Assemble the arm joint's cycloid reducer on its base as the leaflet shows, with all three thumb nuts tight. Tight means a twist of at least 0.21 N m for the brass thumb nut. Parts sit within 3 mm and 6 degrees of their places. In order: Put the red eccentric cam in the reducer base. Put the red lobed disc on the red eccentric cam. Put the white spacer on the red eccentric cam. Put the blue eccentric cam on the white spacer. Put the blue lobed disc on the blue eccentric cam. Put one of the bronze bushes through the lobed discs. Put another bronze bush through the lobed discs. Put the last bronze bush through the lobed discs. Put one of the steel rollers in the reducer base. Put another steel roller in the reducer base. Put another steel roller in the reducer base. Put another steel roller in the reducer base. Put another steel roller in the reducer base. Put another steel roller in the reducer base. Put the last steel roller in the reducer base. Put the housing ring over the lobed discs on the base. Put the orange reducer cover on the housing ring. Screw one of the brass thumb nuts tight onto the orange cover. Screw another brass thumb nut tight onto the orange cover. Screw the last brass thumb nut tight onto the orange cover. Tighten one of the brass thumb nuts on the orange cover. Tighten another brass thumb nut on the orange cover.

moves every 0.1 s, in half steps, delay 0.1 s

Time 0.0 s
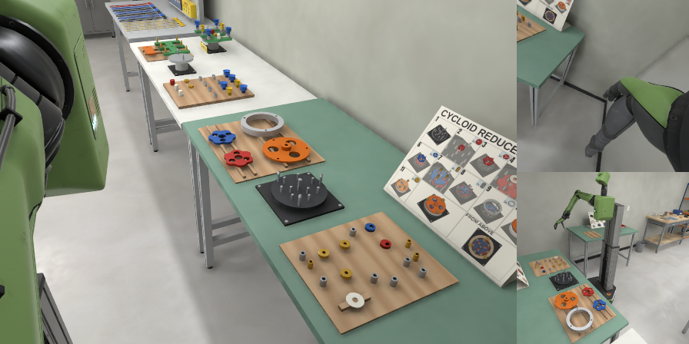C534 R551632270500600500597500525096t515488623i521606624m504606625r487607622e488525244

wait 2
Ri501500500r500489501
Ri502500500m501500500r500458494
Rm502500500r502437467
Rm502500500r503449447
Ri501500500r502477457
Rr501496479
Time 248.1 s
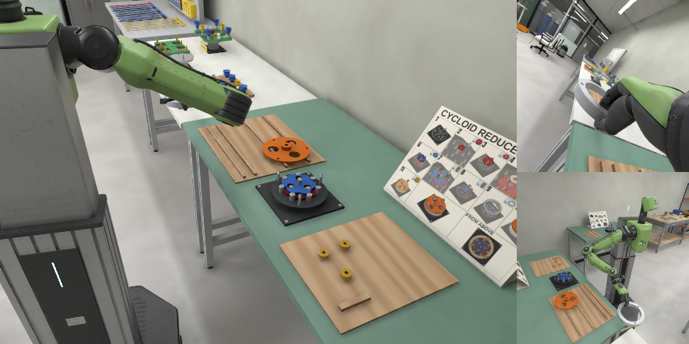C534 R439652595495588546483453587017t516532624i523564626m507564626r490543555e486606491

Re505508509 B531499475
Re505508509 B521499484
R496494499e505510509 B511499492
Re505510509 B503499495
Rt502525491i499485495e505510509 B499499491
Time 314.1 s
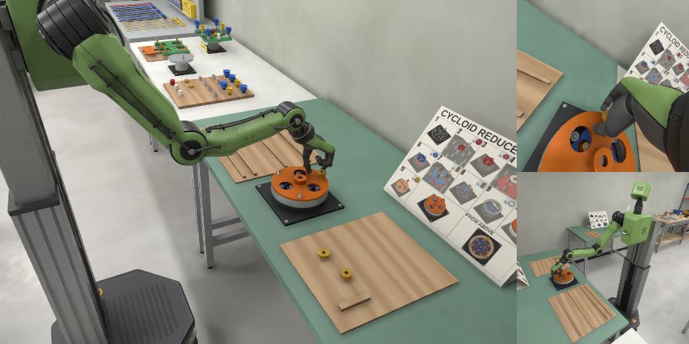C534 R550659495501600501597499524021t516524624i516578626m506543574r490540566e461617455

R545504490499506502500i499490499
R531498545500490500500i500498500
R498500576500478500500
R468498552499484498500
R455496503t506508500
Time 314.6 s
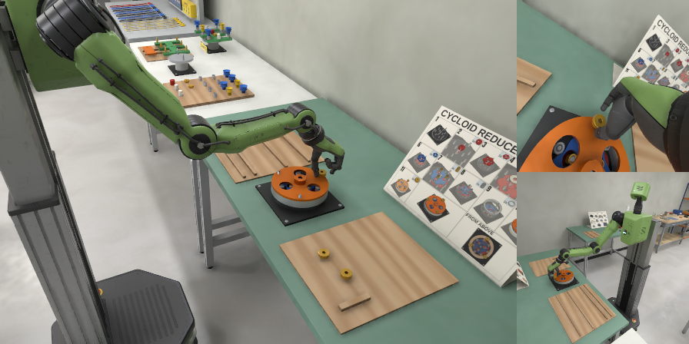C534 R555660500500600500596500528021t512520625i516569626m506543574r490540566e464613461

R468502451500512500500t502503500
R498500425500522500500
R532502446499516502500
R546504492t500499500i499490499
R531498547500490500500i499497499
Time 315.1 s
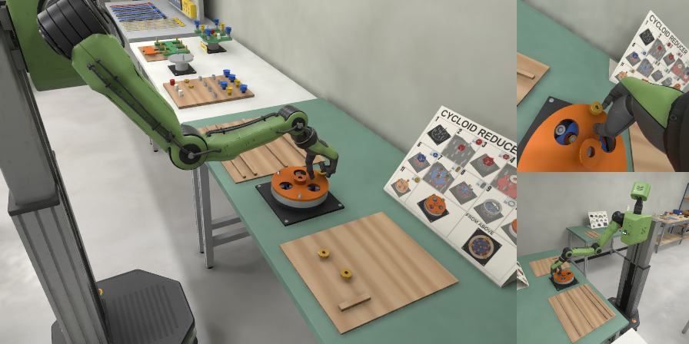C534 R554660490500600500598500518017t515524624i516571626m506543574r490540566e465614456

R500500575499478498500i500499500
R467498550499484498500
R453496504t505508499i500501500
R468502451500512500500t501503500
R500500427502522499500t500501500
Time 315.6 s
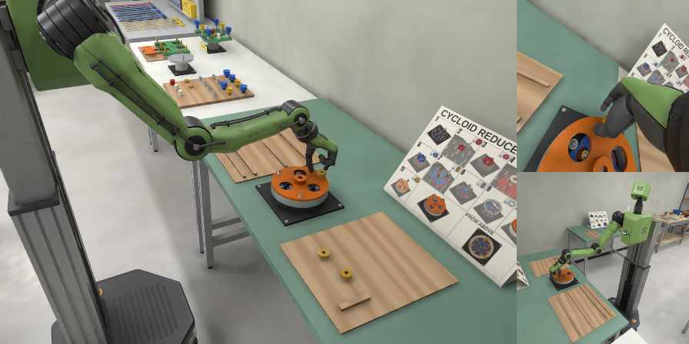C534 R550660498500600500596500527018t515524624i515570625m506543574r490540566e460617458

R532504446498516501500i499495499
R545504490i499490499
R531498547500490500500i500497500
R501498577500480500500i500499500
R468498552500484500500
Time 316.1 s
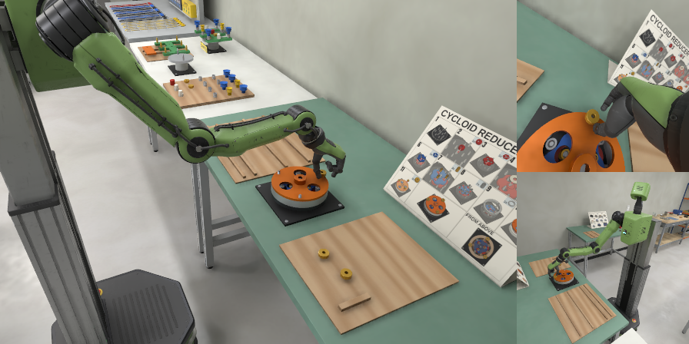C534 R557660496499600500597501524023t509518625i515570625m506543574r490540566e466612461

R453498502499496498500t506508499
R468502451500510500500t502502500
R500500427500522500500t500501500
R534502446500518500500t499500500
R545504490501506502500i499490499
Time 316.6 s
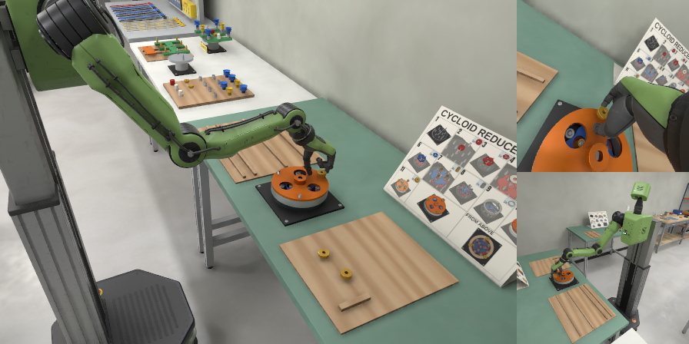C534 R552660491500600500598500519019t516524624i515574626m506543574r490540566e462616455

R531498545500490500500i500497500
R500500575498478501500i500499500
R468498552499484498500t504502500
R453496510501494498500t507508500i500501500
R463502488t502502500
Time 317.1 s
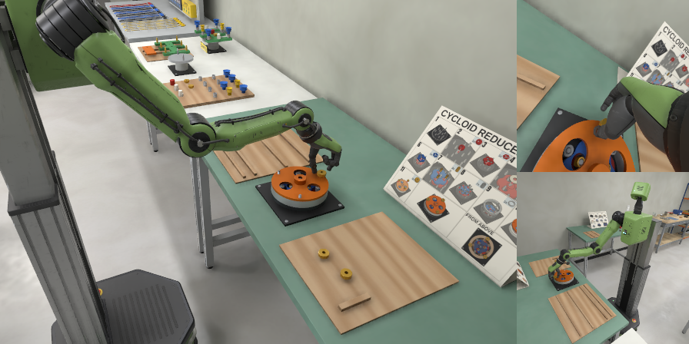C534 R552660500500600500596500529018t514523624i515569625m506543574r490540566e462615460

hold
Rt499500500
hold
Rt499500500
hold
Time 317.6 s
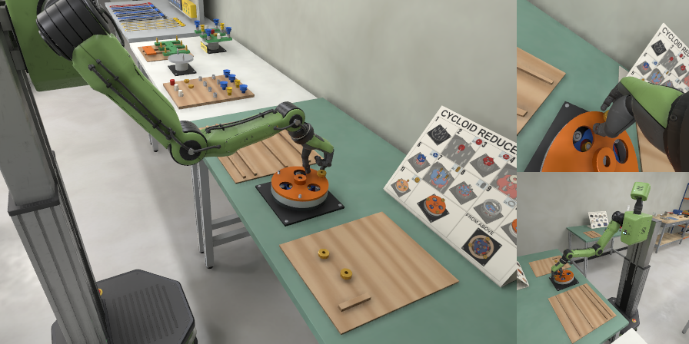C534 R550660499500600500596500529017t515524624i515570625m506543574r490540566e460616459

R502498479500506500500
R507500441500518500500
R522502437500520500500i499499500
R541504462499512502500i499491499
R541500517500498500500i500494499
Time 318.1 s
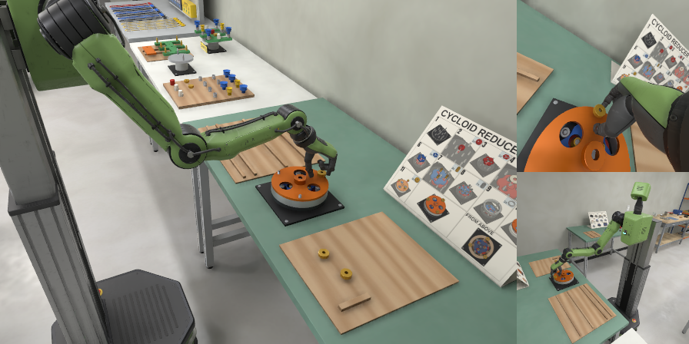C534 R553660490500600500598500519018t515524624i515572626m506543574r490540566e463615455

R517498568500482500500i500498500
R481500569498480501500
R455498531t508506500
R459500475500504500500
R483502432500518500500t501501500
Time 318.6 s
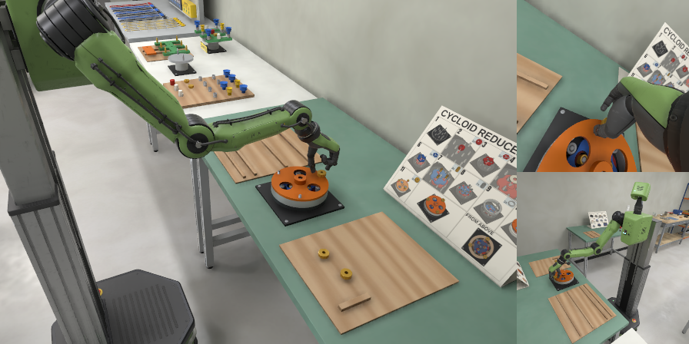C534 R551660499500600500596501528018t515523624i515570626m506543574r490540566e461616459

R517500434500520500500
R544504459498512501500i499492498
R542500514500498500500i500493499
R518498566500484500500i500499500
R482498570500480500500i499500500
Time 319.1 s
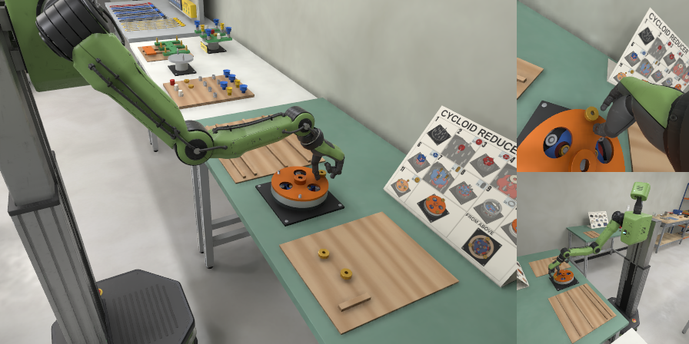C534 R557660493499600500598501521019t513521625i516569625m506543574r490540566e466612460

R456496532t506507500
R459500475500504500500
R483502432500516500500t501501500
R517500434500520500500
R544504459i499492499
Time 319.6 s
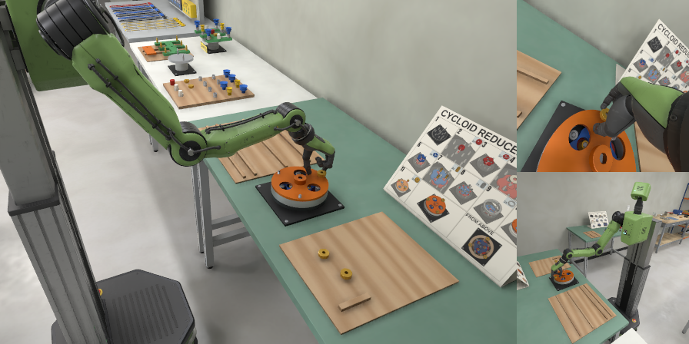C534 R551660493501600500598499522021t515524625i516578626m506543574r490540566e461616455

R541500517500498500500i500494499
R517498568500482500500i500499500
R481500569500480500500
R457496530501490498500t506507499
R458500473500504500500
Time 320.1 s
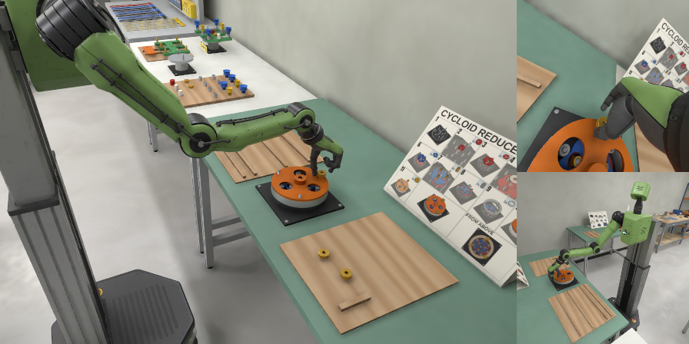C534 R554660500500600500596500528020t515522625i515570625m506543574r490540566e463614461

R483500432500518500500t500501500
R508500445500516500500t500498500i500502500
R521504487498502501500i498493499
R520500523500494500500i499493499
R511498522t500499500i499496499
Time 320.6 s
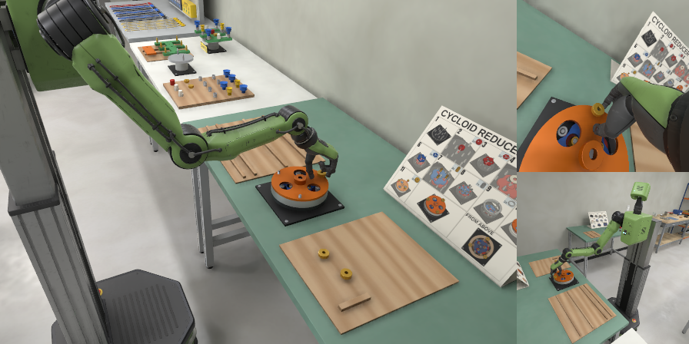C534 R553660493500600500597500523020t515523624i515573626m506543574r490540566e463615457

Ri500499499
Ri500501500
hold
hold
hold
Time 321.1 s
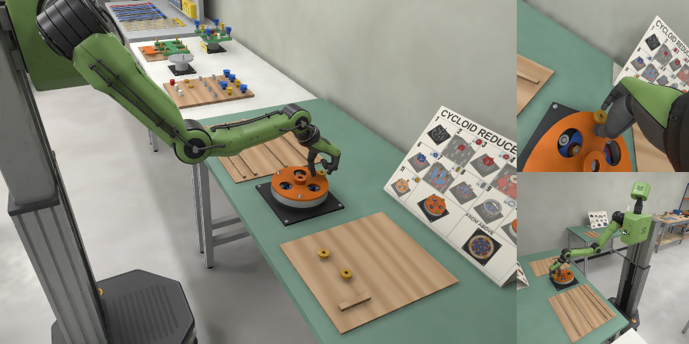C534 R554660495500600500597500523020t515522624i515572625m506543574r490540566e463615458

hold
hold
R500480500
R498462494500502500500t500498500i500502500
R497462470500510500500
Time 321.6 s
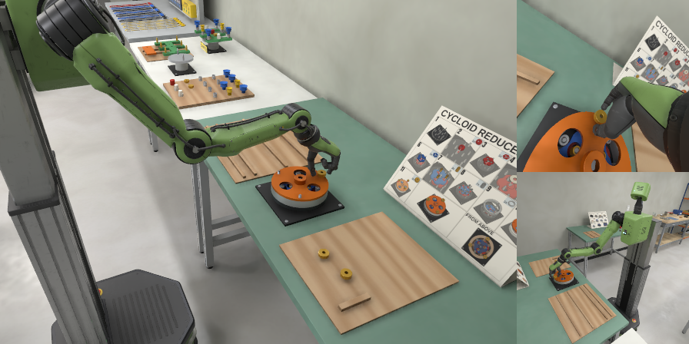C534 R554657495500600500597500523020t515522624i515572625m506543574r490540566e463615457

R494476439499520502500
R491492411499530504500
R487506391499536502500
R487514385498536501500
R487516385498536501500
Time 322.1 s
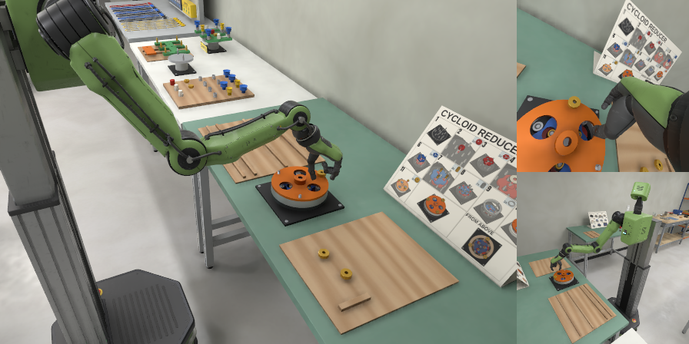C534 R551654473498600500600502499023t515520624i515574625m506543574r490540566e460617441

R487516385498538501500
R487518385498538499500
R487522385496536499500
R486522387495536497500
R488524393497534497500
